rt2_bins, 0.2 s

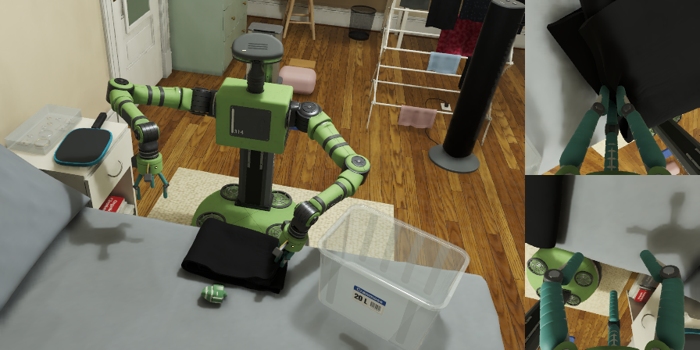R 461 -269 174, 13 5 -99, 77 -64 7, 89. L 538 206 40, 1 -26 -96, 4 -96 26, 12. Camera 1692 280 1222, -80 -11 -58, -18 98 6

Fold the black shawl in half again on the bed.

0 128 128 128 128 128 128 33 128 130 128 129 123 128 193
